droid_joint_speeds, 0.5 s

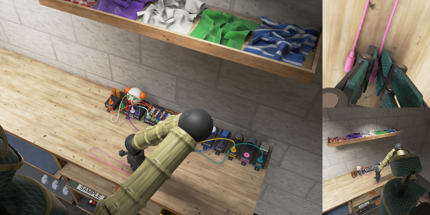R joints 118 28 30 121 91 39 -3, 601 -160 868, 1 0 -100, 99 -14 1, 11. Torso joints 732. Camera -117 -545 2249, 63 22 -75, 33 -95 0

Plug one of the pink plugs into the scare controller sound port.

[0.29, -0.03, -0.04, 0.22, -0.45, 0.13, 1.12, 1.00, 0.000]
